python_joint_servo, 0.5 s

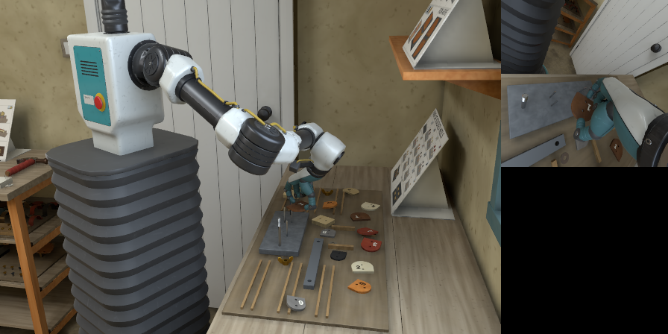R joints -17 65 112 94 -65 -68, 309 -355 903, 1 -1 -100, 21 98 0, 31, tips 16 16 108, 16 78 108, 6 45 63, -10 43 57, -22 42 51. Torso joints 440. Base. Camera -735 -1177 1486, 68 66 -32, 69 -72 -4
arm.servo_j([-0.305, 1.132, 1.949, 1.641, -1.131, -1.189])
arm.gripper.move(0.031)
arm.move_thumb(0.016, 0.016, 0.108)
arm.move_index(0.016, 0.078, 0.108)
arm.move_middle(0.006, 0.045, 0.063)
arm.move_ring(-0.010, 0.043, 0.057)
arm.move_little(-0.022, 0.042, 0.051)
torso.move(0.440)
base.move(0.000, 0.000, 0.000)

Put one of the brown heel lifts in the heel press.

arm.servo_j([-0.187, 0.952, 1.949, 1.566, -1.680, -1.654])
arm.gripper.move(0.015)
arm.move_thumb(0.016, 0.019, 0.108)
arm.move_index(0.016, 0.074, 0.107)
arm.move_ring(-0.011, 0.042, 0.057)
arm.move_little(-0.021, 0.042, 0.052)
